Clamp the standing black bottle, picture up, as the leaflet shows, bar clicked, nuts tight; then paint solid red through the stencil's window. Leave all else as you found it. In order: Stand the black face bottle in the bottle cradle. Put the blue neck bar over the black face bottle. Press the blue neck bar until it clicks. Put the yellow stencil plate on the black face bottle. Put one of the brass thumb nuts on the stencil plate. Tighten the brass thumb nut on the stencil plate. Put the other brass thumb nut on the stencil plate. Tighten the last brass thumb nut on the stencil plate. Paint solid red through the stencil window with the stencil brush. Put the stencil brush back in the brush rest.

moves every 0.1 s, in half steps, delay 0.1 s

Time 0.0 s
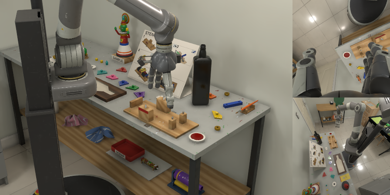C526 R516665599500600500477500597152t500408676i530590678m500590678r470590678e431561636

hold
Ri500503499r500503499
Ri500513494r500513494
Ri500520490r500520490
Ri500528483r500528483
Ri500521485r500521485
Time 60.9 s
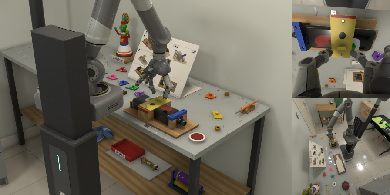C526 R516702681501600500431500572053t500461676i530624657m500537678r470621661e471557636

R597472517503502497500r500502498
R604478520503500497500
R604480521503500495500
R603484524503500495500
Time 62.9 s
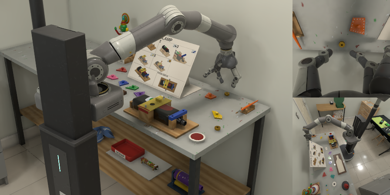C526 R607714730514598513431500573052t500461676i530624657m500537678r470625657e526612662

hold
R498498501501500498500
hold
hold
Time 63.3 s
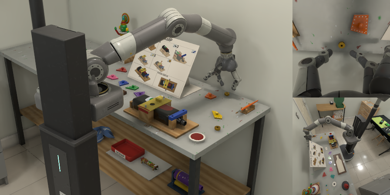C526 R608717731515598514431500573052t500461676i530624657m500537678r470625657e527614663

R502500499
hold
hold
hold
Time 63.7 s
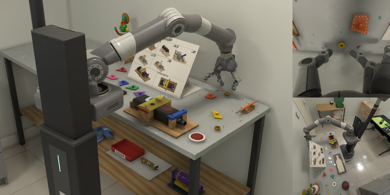C526 R608718731515598514431500573052t500461676i530624657m500537678r470625657e527613663

hold
R501498502
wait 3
R501516502t500505500m500495500
R501530502
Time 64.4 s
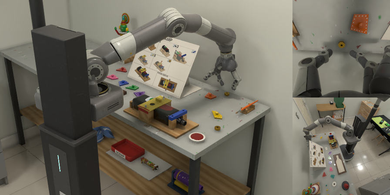C526 R608717732515598514431500573052t500461676i530624657m500537678r470625657e527614663

R499538502t500505500m500495500
R499538502m500496499
R499538502t500508498i500495504m500487497r500495504
R501532502t500503499i500500501m500496499r500499500
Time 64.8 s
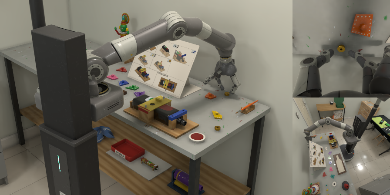C526 R608725732515598514431500573042t500466676i530624657m500531678r470625657e528618664

R501520502t500501500i500501499m500502501r500501499
Rt500498501
R499504502
Rm500504501
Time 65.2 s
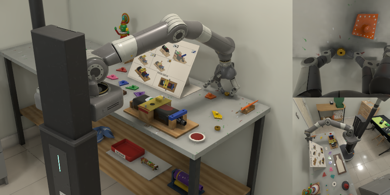C526 R608729732515598514431500573034t500470675i530624657m500527677r470624657e529621665

Rt500502501m500498501
Rt500503501m500496501
Rt500504500
Rt500505500m500495500
Rt500505500m500494500
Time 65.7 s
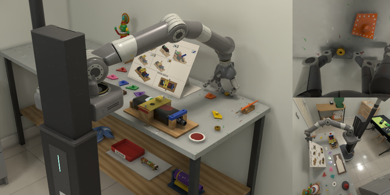C526 R608729733515598514431500573031t500471676i530624657m500526678r470625657e529620665

R499508498t500505500m500494500
Rt500505500m500494500
Rt500505500m500494500
R498508501t500502499m500497499
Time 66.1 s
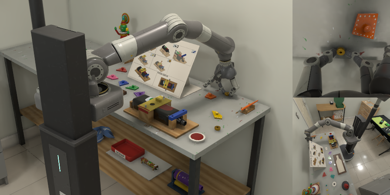C526 R608729732516598514431500573024t500474676i530624657m500521679r470625657e529620665

R498508501t500504498i500497503m500493497r500497503
Rt500507497i500494505m500488495r500493506
Rt500508497i500493506r500493506
R498502501i500492506r500492506
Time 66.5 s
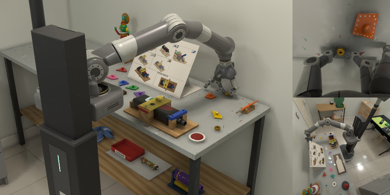C526 R608729732516598514431501573021t500475675i530621660m500519678r470621660e529620665

R498482501i500492506r500492506e501492489
R497458497t500507498i500492506r500492506
R497442476i500492505m500490497r500492505
R495442454t500504499i500492505m500494498r500492505
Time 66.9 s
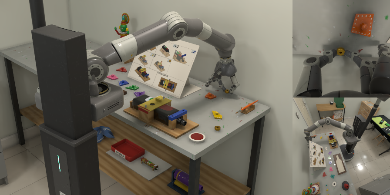C526 R608723732515598514431500573021t500475675i530611667m500520678r470611667e528618664

R493444442t500503499i500492505m500495498r500493504
R488450437501504502500i500495503r500495503
R477454436501510504500t500504499m500493498
R470458440499518504500m500494498
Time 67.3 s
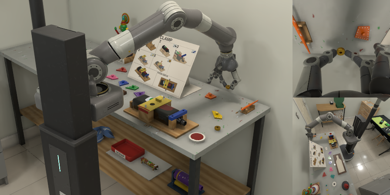C526 R606711719516598514433500574022t500475675i530603672m500520678r470604672e526604654

R462468455498526507500m500493498
R457480473498534509500t500505499i500498501m500492497r500498501
R456488484498538509500t500506499i500496502m500490497r500496502
R456492486498538507500t500507498i500495503m500489496r500495502
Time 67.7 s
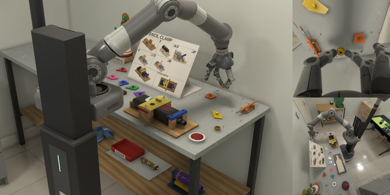C526 R597705710514598511451497587022t500475676i530602673m500520678r470602673e519592648

R454492486498536507500i500495502m500488496r500495502
R454492486498536507500r500496502
R455490488500536506500t500507498i500497501
R455490488500538506500m500489496r500498501
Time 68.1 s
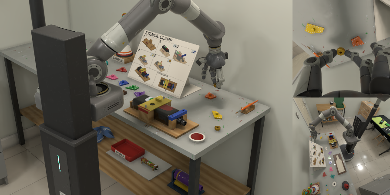C526 R587704707512599507478496597021t500475676i530596676m500519678r470596676e512585650

R454492486498538507500
R454492486497536505500
R457492488497536505500
R455490488497536505500
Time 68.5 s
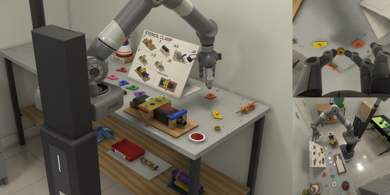C526 R577702704510599503507496600021t500475676i530595676m500519678r470595676e505579652

R455492488497536503500
R455492488497536503500
R455490488497538503500
R456492486497538503500
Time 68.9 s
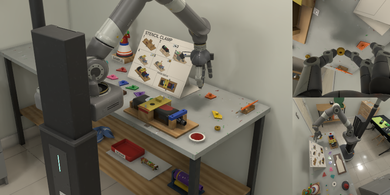C526 R567700701508600499535499594021t500475676i530595676m500519678r470595676e498573653

R456492486497536503500
R455492488497536503500
R455492488496538501500
R454490486496538501500
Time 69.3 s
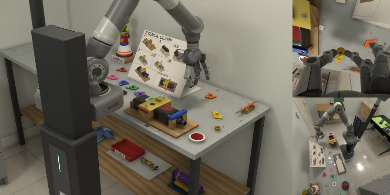C526 R557698698505600495561501579021t500475676i530595676m500519678r470595676e491569655

R454490486494536502500
R456492486494536502500
R457492488496536499500
R454492486496536499500
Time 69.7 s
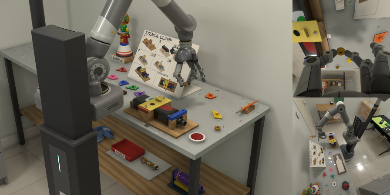C526 R547696695503599490581503559021t500475676i530595676m500519678r470595676e484566655

R454492486496538499500
R455492488496538499500
R457492488493536498500
R455492488493536498500
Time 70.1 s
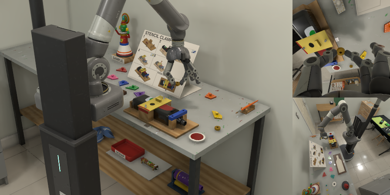C526 R536694692501599486595503532021t500475676i530595676m500519678r470595676e477562655

R455492488495536497500
R456492486495536497500
R459492487493534498500
R464494490493530498500
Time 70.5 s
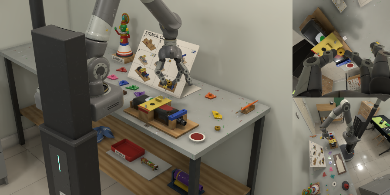C526 R527693689499598482600501505021t500475676i530595676m500519678r470595676e471560653

R472500491495522497500
R482506495498514499500
R491506498
Rm500491497
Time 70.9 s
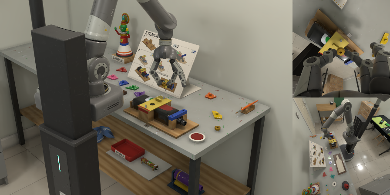C526 R521693687498598479599500489021t500475676i530595676m500519678r470595676e468559653

Rt500504499i500501500m500495499r500501499
Rt500503499i500506497m500496499r500506497
Ri500508496r500508496
Ri500508496m500495498r500509496
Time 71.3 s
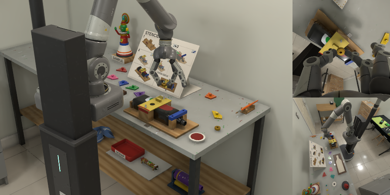C526 R521693687498598479599500489022t500475676i530598675m500520678r470598675e468559653

Ri500506497r500506497
hold
R500502500i500503498r500503498
R499518498
R499534498500502500500
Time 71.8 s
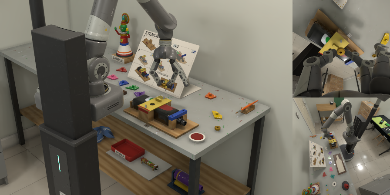C526 R521693687498598479599500490022t500475676i530605671m500520678r470605671e468559653

R501544498e527514513
R499546498m500494498
R499542496t500504499i500499501m500493498r500498501
R499536498t500505498i500496503m500492497r500495503
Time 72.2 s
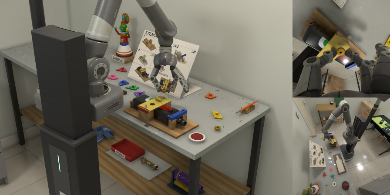C526 R521702687497598479599500489022t500475676i530607670m500520678r470607670e473562657

R500530500t500506498i500493504m500490497r500493504
R500522500502502499500t500507498m500489496r500492504
R500512500500514500500t500506498i500495502m500491497r500493503
R500502500500528500500t500505499i500495502m500492498r500495502
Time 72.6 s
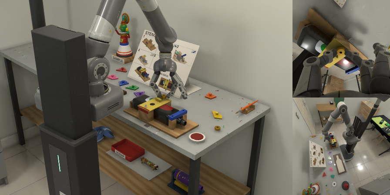C526 R521709687497598479599500488021t500475675i530601673m500520678r470600673e477564660

R500502500500536500500t500506498i500496502m500491497
R500502500500538500500i500497502m500490497r500498501
R500502500500536500500t500507498m500488496
R500502500500536500500
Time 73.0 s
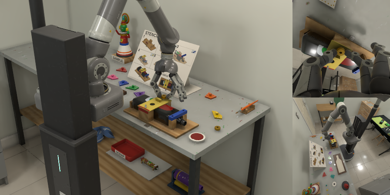C526 R521710686492598480593500464021t500475675i530596676m500520678r470596675e478565661

R500502500500536500500i500499500
R500502500500536500500
R500502500502536499500
R500502500502534499500
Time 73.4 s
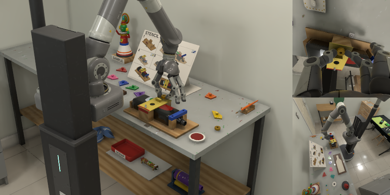C526 R521710686488598483580500440021t500475675i530595676m500520678r470595676e479566661

R501502502500522500500
R501502502
hold
hold
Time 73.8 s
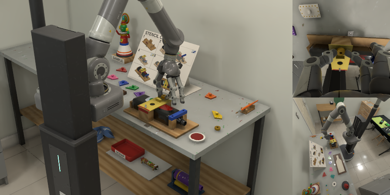C526 R521710686485598486569500428021t500475675i530595676m500520678r470595676e479566661

Rt500503499m500494498
Rt500501500m500499500
Rt500498500m500501500
Rt500497500m500502500
R500500500t500496500m500503500
Rm500503500
Rt500499500i500502499m500503500r500502499
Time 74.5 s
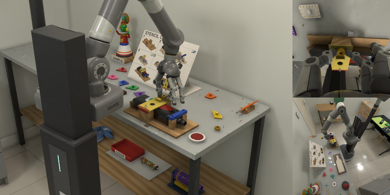C526 R521710687485598486569500428027t500473675i530595676m500523678r470595676e479566661

Ri500515492m500503500r500514493
Ri500517491r500520489
Rt500499500i500516490
R501498498501500498500i500515489r500515489
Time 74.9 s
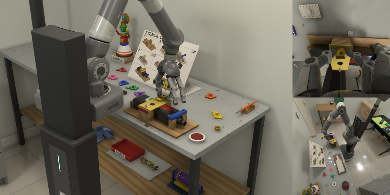C526 R521710687485598486569500428031t500471676i530606670m500526678r470607670e479566661

R503498497507500494500i500513490r500511491
R505498496511500488500r500509493
R507498494514500485500i500505496
R507498494516500485500
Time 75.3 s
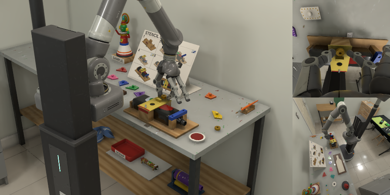C526 R522710686490599490569500428033t500471676i530622659m500527678r470623659e477564659

R508498493513500486500t500501500
R522500498507500490500
R544500508t500505500
R531500526502500499500t500507499
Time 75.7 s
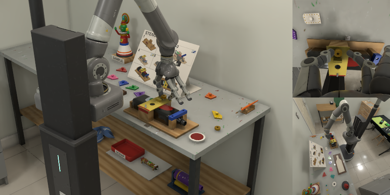C526 R524709686500600499569500428037t500466677i530624657m500527678r470624657e474561654

R478502552t500508499
R448500542t500503499
R458500492t500499500
R471500458
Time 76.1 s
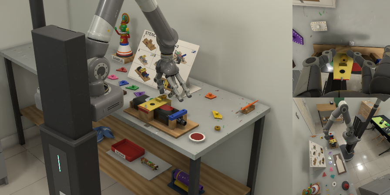C526 R522709694500600500569500428031t500472676i530624657m500527678r470624657e474562658

R460502462
R471500467
R517500453m500493498
R546500464
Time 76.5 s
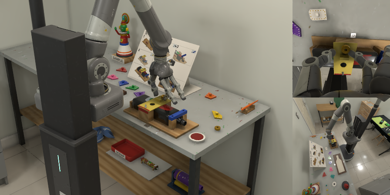C526 R516709686501600500569500428036t500471676i530624657m500530679r470624657e469559653

R537502506m500499500
R537500533
R555500530t500507499
R536500531t500508498
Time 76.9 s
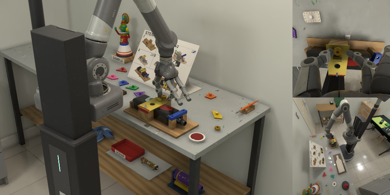C526 R523709685500600500570500428038t500465677i530624657m500527678r470624657e474561654

R478500552t500508498
R446500543t500503499
R458500492t500499500
R471500458
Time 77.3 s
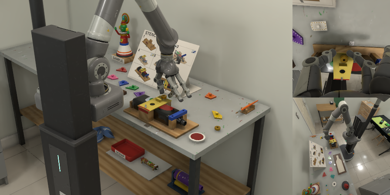C526 R522710694500600500569500428031t500472675i530624657m500527678r470624657e474562658

R460500462
R472500469m500496499
R516500456m500494498
R544500464m500495499
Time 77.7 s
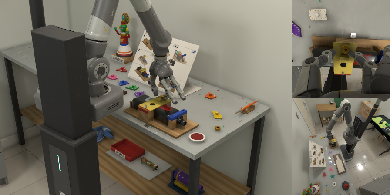C526 R516709686500600500569500428035t500471675i530624657m500530679r470624657e469560653

R537500504m500499500
R537500533e527512515
R557502531t500506499m500501500
R536502531t500507499
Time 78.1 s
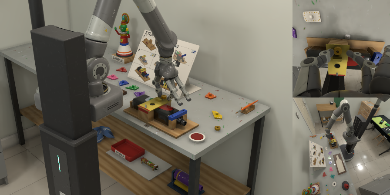C526 R523709685500600500570500428037t500466677i530624657m500526678r470624657e474561654

R476500553t500508499
R444498544t500503499
R460500491t500500499
R473500458t500499500
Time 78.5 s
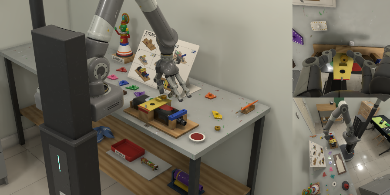C526 R522710694500600500569500428031t500472676i530624657m500527678r470624657e474562657

R458500464
R472500469m500496500
R517500453m500493499
R546500464
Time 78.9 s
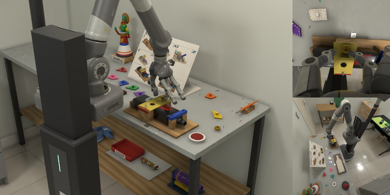C526 R516709686500600500569500428036t500471676i530624657m500531679r470624657e470559653

R535502506m500499499
R537500533
R558502529t500506499m500501500
R536502531t500507499
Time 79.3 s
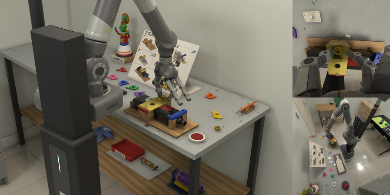C526 R523709685500600500570501428037t500466677i530624657m500526678r470624657e474561654

R478500552t500508499
R446498543t500503499
R458500492t500499500
R472500460
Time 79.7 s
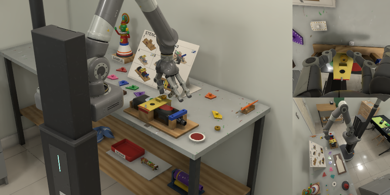C526 R522710694500600500569500428031t500472676i530624657m500527678r470624657e474562658

R460502464t500499500
R472500469m500496499
R517500453m500493499
R545500462
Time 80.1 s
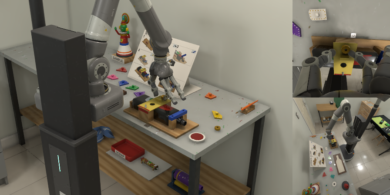C526 R516710686500600500569500428036t500471676i530624657m500531679r470624657e470560653

R535502506m500499500
R537500535
R557500529t500506499
R536500529t500507499
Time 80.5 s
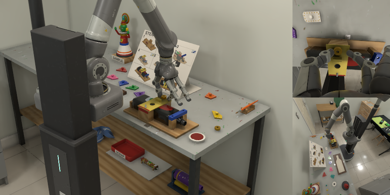C526 R523710685500600500570501428037t500466677i530624657m500526678r470624657e474561654

R478500552t500508499
R445500545t500504499
R458500493t500500499
R471500458t500499500
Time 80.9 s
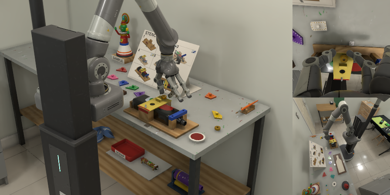C526 R522710694500600500569500428031t500472676i530624657m500527678r470624657e474562658

R457502460
R471500467t500499501m500496499
R517500453m500493498
R546500464m500495499
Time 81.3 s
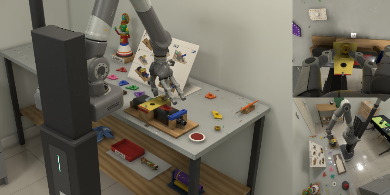C526 R516710686500600500569500428035t500471676i530624657m500530679r470624657e469560654

R537500506m500499500
R518500534t500503499
R505504530t500506498
R493504510t500506498m500501500
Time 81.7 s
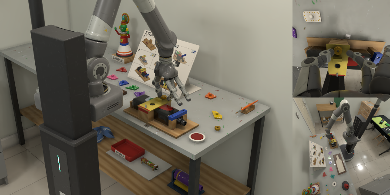C526 R522710685500600500570501428036t500467677i530624657m500526678r470624657e473561654

hold
Rt500501500
hold
R501498502t500499501
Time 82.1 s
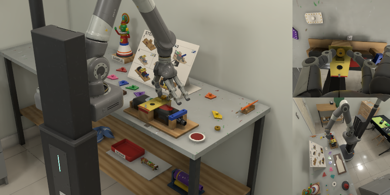C526 R521710686500600500569500428032t500472675i530624657m500527678r470624657e472561655

R504498499
R512498492
R527500494e517504495
R549500504
